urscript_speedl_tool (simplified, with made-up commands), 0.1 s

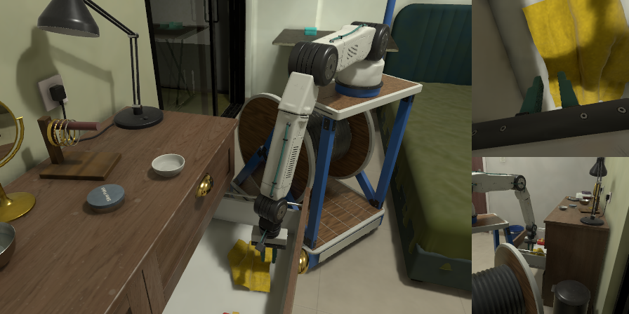R 106 861 768, 2 100 0, -98 2 19, 24. Camera 912, 0 52 86, 100 0 0

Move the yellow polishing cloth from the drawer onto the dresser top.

speedl(in_tool([0.008, -0.005, 0.063, 0.00, 0.00, 0.00]), a=5)
rq_move(198)
